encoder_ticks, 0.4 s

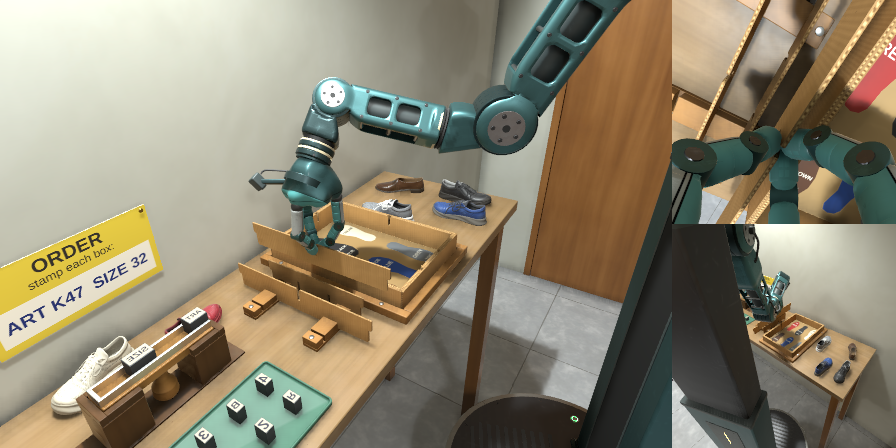R joints -3 20 83 35 -84 119, 522 89 937, 0 0 -100, -39 -92 0, 0, tips 0 -10 153, 6 4 152, -7 4 152. Torso joints 813. Base. Camera 311 728 1356, 23 -84 -49, -97 -23 -6
2010,2280,2997,2449,1089,3403,0,0,-10,153,6,4,152,-7,4,152,813,0,0,2048

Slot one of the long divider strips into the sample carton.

2192,2209,3088,2493,963,3275,0,0,4,145,-6,-6,143,5,-6,143,813,0,0,2048
